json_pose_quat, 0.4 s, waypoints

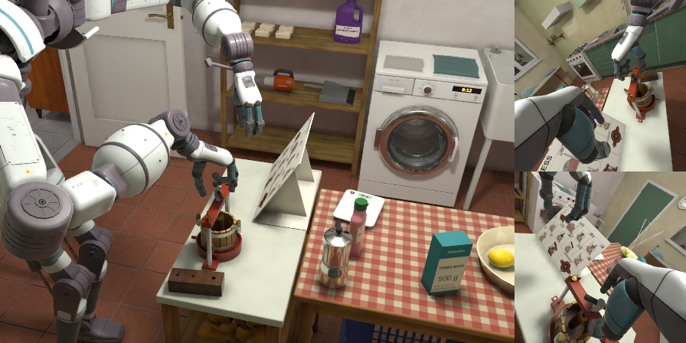R 561 -79 218, 5 0 -100, 93 37 4, 39, tips 22 17 153, 21 99 154, 9 54 93. L 603 181 285, 0 0 -100, -57 82 0, 40, tips 21 -28 154, 30 -88 155, 6 -88 155. Base. Camera 816 -1286 1061, -10 84 -54, 99 13 2
{"right": {"position": [0.561, -0.079, 0.218], "rotation": [0.020, 0.562, 0.827, 0.012], "gripper": 0.039, "thumb": [0.022, 0.017, 0.153], "index": [0.021, 0.099, 0.154], "middle": [0.009, 0.054, 0.093]}, "left": {"position": [0.603, 0.181, 0.285], "rotation": [0.001, -0.299, 0.954, 0.002], "gripper": 0.040, "thumb": [0.021, -0.028, 0.154], "index": [0.030, -0.088, 0.155], "middle": [0.006, -0.088, 0.155]}, "base": [0.000, 0.000, 0.000]}

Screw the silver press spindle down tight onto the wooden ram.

{"right": {"position": [0.557, -0.101, 0.222], "rotation": [-0.004, 0.562, 0.827, -0.008], "gripper": 0.040}}
